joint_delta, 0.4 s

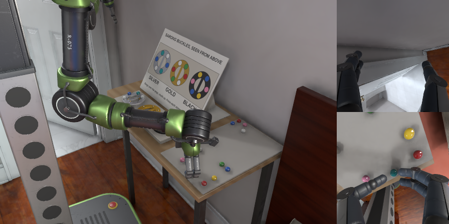R joints 40 -17 107 38 -103 73, 308 -323 23, 0 0 -100, -32 -95 0, 22, tips 0 -20 130, 12 19 131, -12 19 131. L joints 57 28 89 9 -107 12, 452 762 259, 41 63 -66, -16 -66 -73, 126, tips 0 75 145, 12 -74 147, -12 -74 147. Torso joints 694. Base. Camera -102 -991 749, 38 75 -54, 89 -45 -1

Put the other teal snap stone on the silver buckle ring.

R500503469496522482489t500507500i500495500m500495500 B500500500
